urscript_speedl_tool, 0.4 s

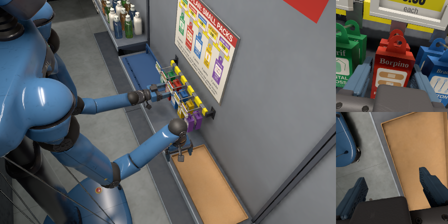R 94 1022 621, 9 99 5, 96 -10 28, 94. L 51 1039 1068, 92 1 39, 39 -1 -92, 67. Base. Camera 1988, 3 76 65, 100 -4 0

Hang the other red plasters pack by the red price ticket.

speedl(in_tool([0.000, 0.000, 0.000, 0.00, 0.00, 0.00]), a=5) # right
rq_move(0) # right
speedl(in_tool([0.001, 0.000, -0.028, 0.00, 0.00, 0.00]), a=5) # left
rq_move(72) # left
set_base([0.000, 0.000, 0.000])
